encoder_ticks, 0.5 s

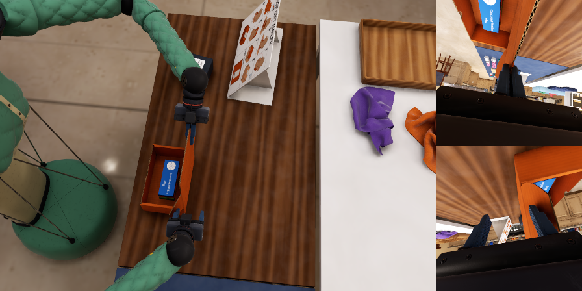R joints 60 54 -72 102 -74 56 -55, 757 -177 166, 1 70 -71, -100 1 0, 70. L joints 56 44 -61 108 -85 64 -39, 730 58 235, -2 -71 -71, 100 -2 -1, 2. Torso joints 739. Base. Camera 882 -520 1480, -4 42 -91, 99 10 0
2727,2660,1225,3212,1211,2685,1418,70,2680,2549,1356,3282,1081,2776,1606,2,739,0,0,2048

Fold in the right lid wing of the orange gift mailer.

2736,2630,1196,3263,1155,2646,1506,54,2681,2548,1355,3281,1076,2775,1613,0,739,0,0,2049
